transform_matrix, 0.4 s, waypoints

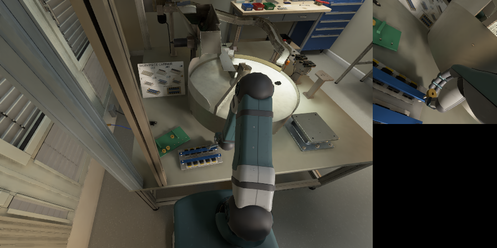R 494 -73 77, 0 -5 -100, 99 -14 0, 18, tips 15 30 124, 24 62 125, 7 63 125. Base. Camera 15 167 919, 62 -5 -79, -8 -100 0
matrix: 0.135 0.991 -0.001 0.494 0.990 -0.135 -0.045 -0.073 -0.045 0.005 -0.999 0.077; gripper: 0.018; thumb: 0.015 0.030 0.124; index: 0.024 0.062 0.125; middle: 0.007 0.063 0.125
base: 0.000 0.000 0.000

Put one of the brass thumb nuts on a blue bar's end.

matrix: 0.134 0.991 -0.001 0.494 0.990 -0.134 -0.044 -0.073 -0.044 0.005 -0.999 0.066; gripper: 0.003; thumb: 0.016 0.040 0.121; index: 0.023 0.059 0.124; middle: 0.006 0.056 0.123
base: 0.000 0.000 0.001
